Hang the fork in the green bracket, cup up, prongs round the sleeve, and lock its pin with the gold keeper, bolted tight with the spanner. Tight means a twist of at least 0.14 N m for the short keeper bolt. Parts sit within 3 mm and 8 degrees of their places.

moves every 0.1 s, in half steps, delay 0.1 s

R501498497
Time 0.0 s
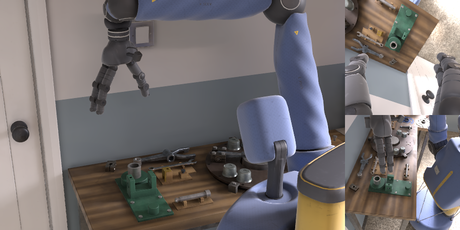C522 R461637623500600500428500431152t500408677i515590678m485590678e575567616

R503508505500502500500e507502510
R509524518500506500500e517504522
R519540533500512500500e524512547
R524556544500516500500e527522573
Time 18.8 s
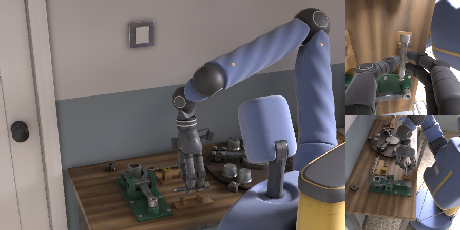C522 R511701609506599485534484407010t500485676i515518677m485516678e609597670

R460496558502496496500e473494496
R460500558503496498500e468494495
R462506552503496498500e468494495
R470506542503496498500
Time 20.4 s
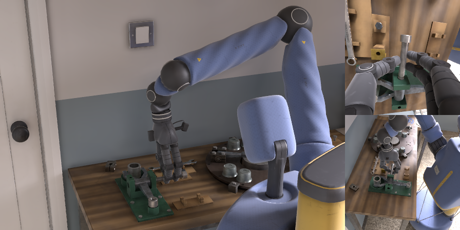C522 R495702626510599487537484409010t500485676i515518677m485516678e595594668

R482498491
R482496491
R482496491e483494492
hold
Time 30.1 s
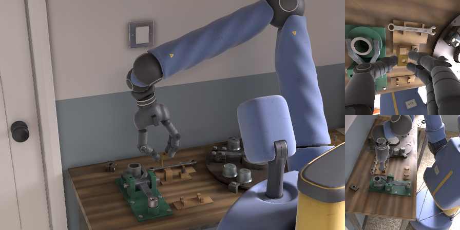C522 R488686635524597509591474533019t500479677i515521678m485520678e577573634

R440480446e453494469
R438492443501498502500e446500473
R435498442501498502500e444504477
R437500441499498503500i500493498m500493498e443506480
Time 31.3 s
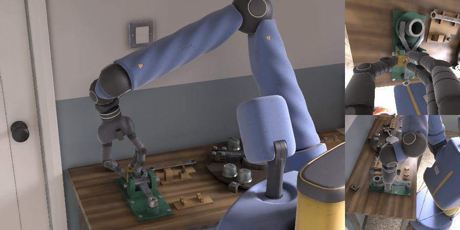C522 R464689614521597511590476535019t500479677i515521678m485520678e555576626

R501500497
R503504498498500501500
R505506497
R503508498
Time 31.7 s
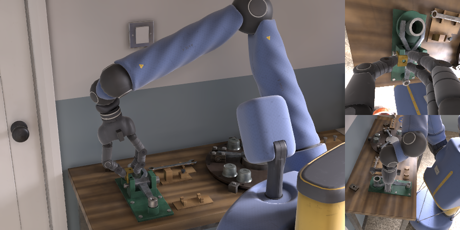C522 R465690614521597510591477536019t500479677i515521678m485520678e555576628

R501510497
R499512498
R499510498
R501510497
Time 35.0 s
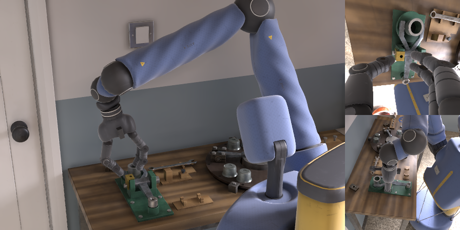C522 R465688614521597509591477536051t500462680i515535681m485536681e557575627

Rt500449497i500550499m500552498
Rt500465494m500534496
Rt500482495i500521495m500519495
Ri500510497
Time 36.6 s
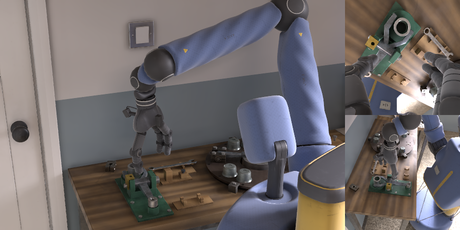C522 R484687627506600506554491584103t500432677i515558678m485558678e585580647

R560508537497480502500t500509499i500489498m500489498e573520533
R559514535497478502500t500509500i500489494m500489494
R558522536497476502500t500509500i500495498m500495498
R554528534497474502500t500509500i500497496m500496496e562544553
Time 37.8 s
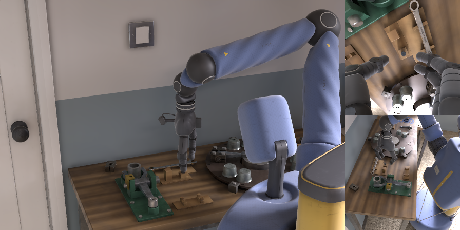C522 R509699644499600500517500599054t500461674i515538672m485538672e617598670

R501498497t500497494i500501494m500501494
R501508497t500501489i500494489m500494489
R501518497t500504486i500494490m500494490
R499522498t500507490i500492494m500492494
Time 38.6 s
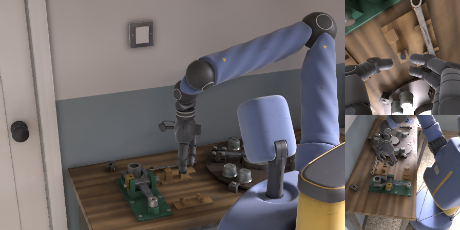C522 R509706644500600500517500599028t500469658i515520660m485520660e615601673

R501508497t500511500i500497500m500497500
R501506497t500501500i500499500
R499504498t500502499i500496499m500496499e503502501
Rt500504500i500499500m500499500
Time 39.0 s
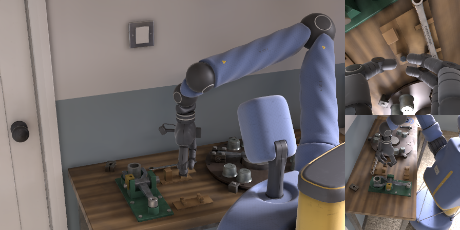C522 R509708644500600500517500599020t500475659i515518660m485518660e615601674

R501498497
Rt500505500
Rt500501499i500499499m500499499
Rt500504500i500496500m500496500
Rt500504500m500495500
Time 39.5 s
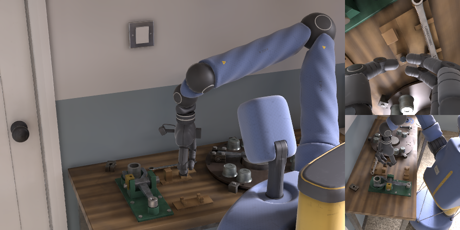C522 R509708644500600500517500599013t500480658i515516660m485516660e615601674

Rt500504501i500496501
Rt500504500i500496500m500495500
Rt500504500i500500501m500495500
Rt500499500
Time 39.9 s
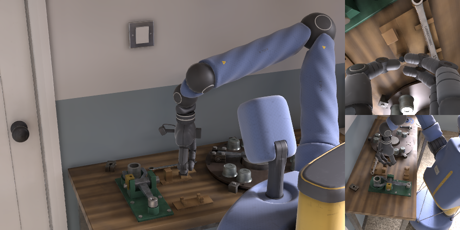C522 R509708644500600500517500599005t500485659i515513661m485511660e615601674

Rt500501499i500498499m500501500
Rt500502498i500496497m500500499
Ri500496498
R501492497t500504498m500499499
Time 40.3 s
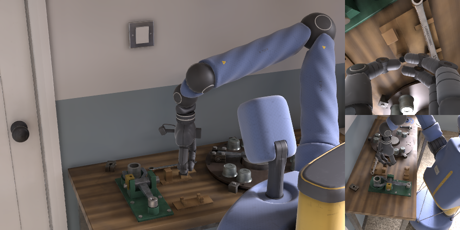C522 R509708644500600500517500599004t500485659i515513661m485509659e615601674

R501484497i500495498
R499482496
R498484497
R499484498
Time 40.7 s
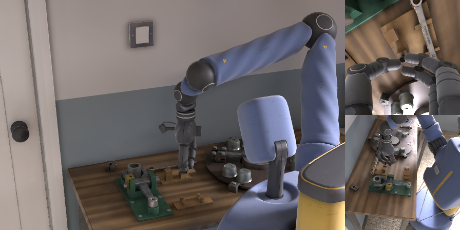C522 R509706644499600500517500599003t500485659i515513661m485508659e616600673

R501484497
R501488497
hold
hold
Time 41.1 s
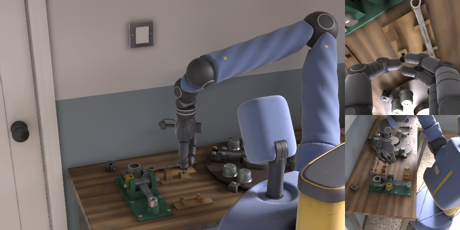C522 R509703644500600500517500599003t500485659i515513661m485508659e616600672

hold
R493478493
R484456487500498500500
R471440478500494500500e487470473
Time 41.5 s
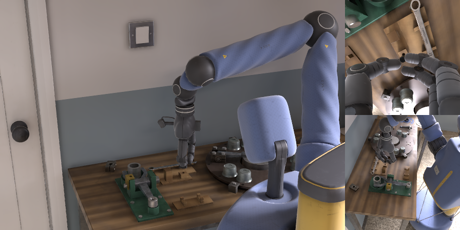C522 R508700643499600500517501599003t500485659i515513661m485508659e616599671

R460438469498492501500e473466467
R445454457497488499500e454472475
R432474452497486499500e436480483
R425488449496486501500e427486488
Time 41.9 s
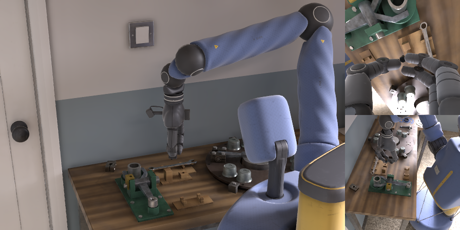C522 R495689634500600498508502600003t500485659i515513661m485508659e605590663

R426496446496486501500
R427498445497484502500
R427498445497484502500
R432498449497486502500e433498487
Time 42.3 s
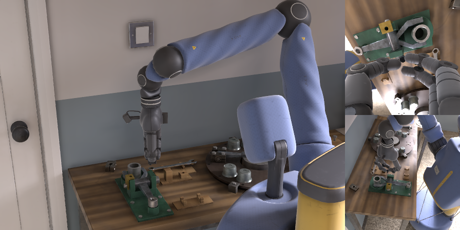C522 R481689624500600496498504600003t500485659i515513661m485508659e591588661

R438500455497488502500e441498487
R456506467497492502500e456504496
R474512479497494502500
R489510491
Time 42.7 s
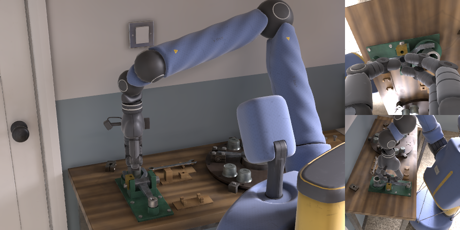C522 R468690615500600493489507599003t500485659i515513661m485508659e576587657

hold
hold
R499498496
hold
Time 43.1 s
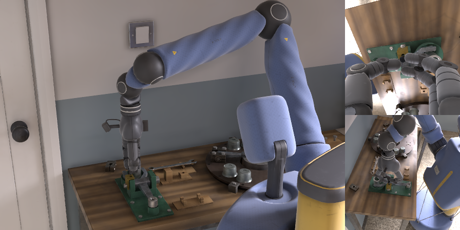C522 R468691615500600493489507599003t500485659i515513661m485508659e575588658

hold
R501500497
R501504497
R501504497
R501504497502500499500
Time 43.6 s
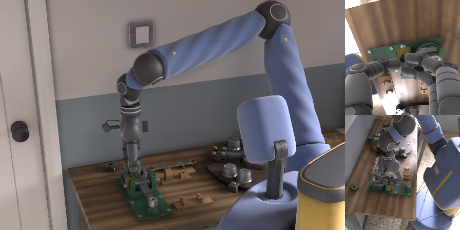C522 R468692615500600493489507599003t500485659i515513661m485508659e575588658

R501504497
hold
R501500497
hold
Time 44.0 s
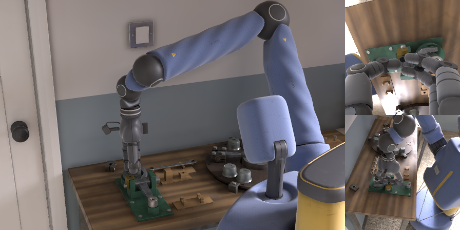C522 R468693615500600493489507599003t500485659i515513661m485508659e574588658

hold
hold
R499500498
R499502498t500502499i500494497
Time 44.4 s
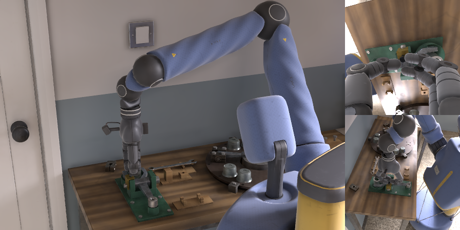C522 R468693615500600493489507599003t500485659i515513661m485508659e574589658

R499504498
R499504498
R501504497
R501504497
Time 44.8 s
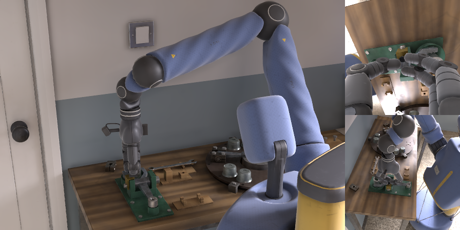C522 R468694615500600493489507599003t500485659i515513661m485508659e574589659

hold
hold
R501500494500518500500t500505498i500494497m500498500
R500500493500538500500t500506497i500493496m500497499
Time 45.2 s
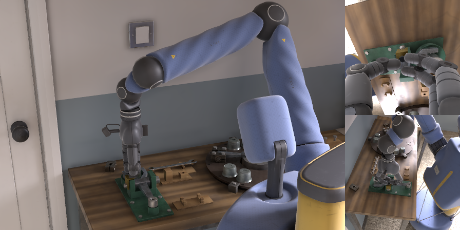C522 R468695615500600493489507599003t500485659i515513661m485508659e574589659

R500500493502560499500
R499500491504580499500i500492496e494512513
R499500491504590499500e492510510
R497500492503592498500e487510509
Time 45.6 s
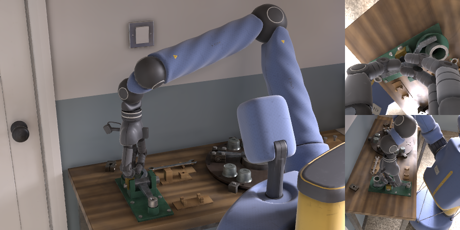C522 R468695614497600495532505595001t500486659i515513661m485506658e573592662

R496500491502594496500e481510508
R494500492501596497500e478512507
R496500493501596497500e477512508
R494500494502596496500e474514508
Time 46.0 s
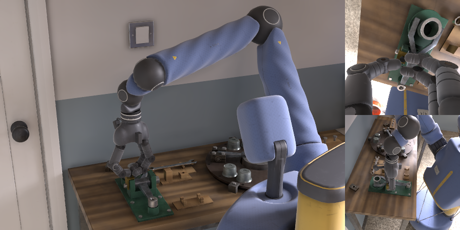C522 R467695613497600499587503550001t500486659i515514661m485506658e570593663

R492500496501596494500e474516508
R493500497499598496500e478516510
R493500497499596498500
R494500499500596500500
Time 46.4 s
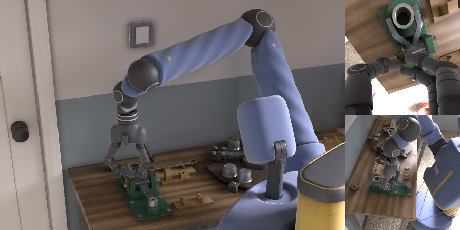C522 R466695613500600500597500477001t500486659i515514661m485506658e564596664

R496500501500596500500e487518516
R496500501500596500500
R496500501500592500500
R497500502500588500500e501498497
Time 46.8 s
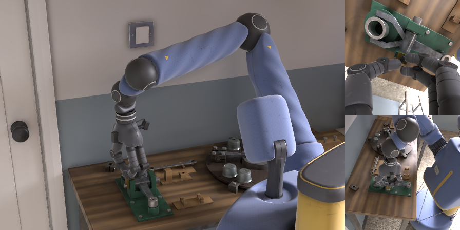C522 R464695614500600500549500413001t500486659i515514661m485506658e561601669

R498498501502588499500e510484486
R499498503502592499500
R499498503500594500500e498516516
R502498503501592502500e503512512
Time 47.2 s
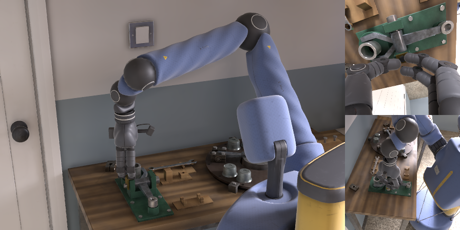C522 R464695615500600500491500400001t500485659i515513661m485506658e561600667

R502498503501588502500e514490496
R503498501500586500500e512490497
R503498501500588500500
R504500502500592500500t500507496i500492496m500499500e499518517
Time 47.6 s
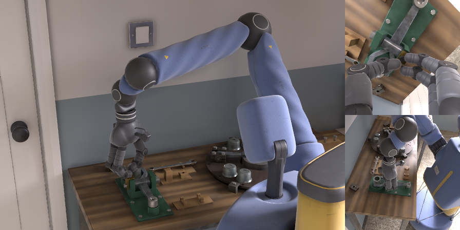C522 R465695616500600500429500429001t500485659i515513661m485506658e563599667

R504500499500590500500e508502504
R506498498500586500500e514488493
R505498497500580500500e515486490
R505500497500566500500e518476481
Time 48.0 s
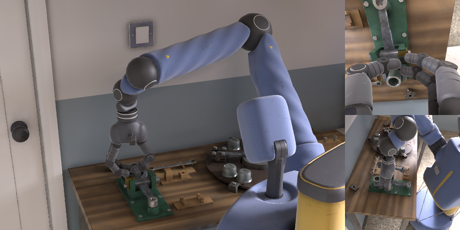C522 R466695617500600500400500490001t500485659i515513661m485505658e564599668

R502498496500546500500e519474478
R501498497501522502500
hold
hold
